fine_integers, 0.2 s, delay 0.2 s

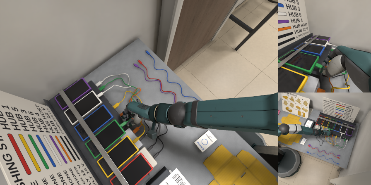R 644 519 125, 1 64 -77, 100 -3 -1, 1, tips 13 36 124, 16 59 126, 6 44 74. Base. Camera 538 502 719, 27 -16 -95, -64 -77 -5
64368,51876,12508,-18473,-17911,-6611,67,1265,3556,12416,1564,5860,12600,631,4385,7419,0,0,0

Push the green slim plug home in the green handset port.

64300,52366,12489,-18452,-17918,-6625,0,1664,3826,12428,1650,5461,12495,621,4360,7382,-3,0,6
